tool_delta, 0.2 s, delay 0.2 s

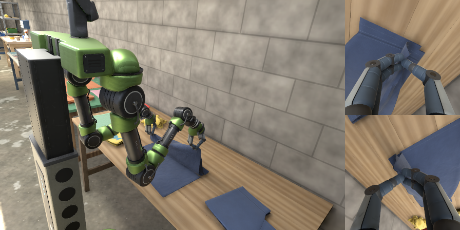R 180 636 1064, 14 98 11, -95 16 -27, 0, tips 0 -5 141, 12 7 145, -12 7 145. L -91 738 1379, 14 98 12, 48 -17 86, 0, tips 0 6 142, 12 -5 144, -12 -6 144. Base. Camera 850, 3 39 92, 100 -7 0

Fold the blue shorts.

R498496503499500500500t500519489i500483492m500482491 L499504503501500500500t500481489i500514492m500516492 B487500500
